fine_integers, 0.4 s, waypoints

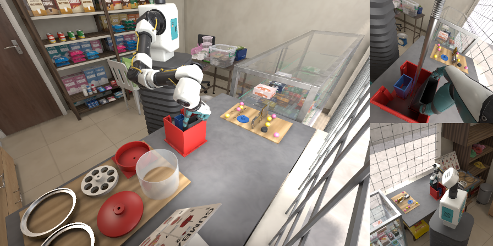R 383 -491 152, -27 6 -96, 42 91 -6, 75, tips 15 1 125, 23 91 126, 6 91 125, -10 42 56, -22 41 51. Base. Camera 590 -1032 584, -33 72 -61, 92 40 -3
38305,-49115,15223,-6213,-27936,-61,7507,1535,99,12486,2327,9110,12561,610,9101,12513,-1042,4243,5606,-2181,4146,5121,0,0,0

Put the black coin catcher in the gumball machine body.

38250,-48485,15223,-6269,-28239,-107,6035,1628,1818,12554,2273,8286,12574,649,8292,12433,-1063,4269,5569,-2106,4056,5203,-5,7,-5
